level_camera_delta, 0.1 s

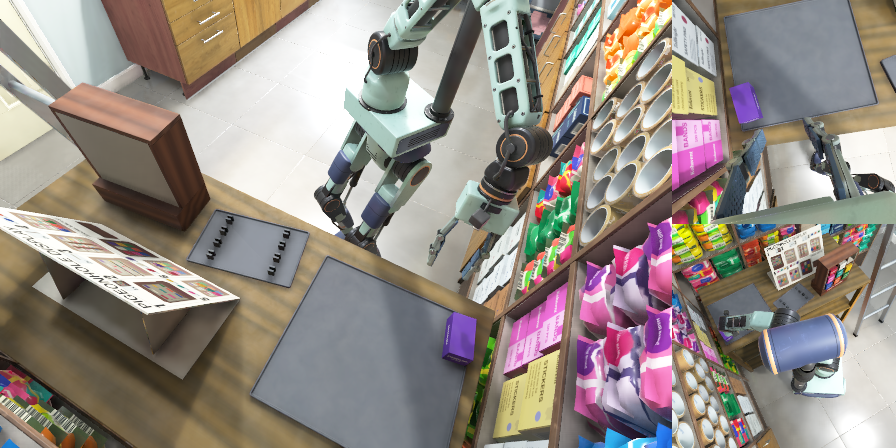R 292 640 359, -17 95 -28, -93 -6 37, 67. Base. Camera 1656, 6 82 57, 100 -7 0

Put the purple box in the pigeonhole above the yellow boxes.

R541526474489496500500 B500500500
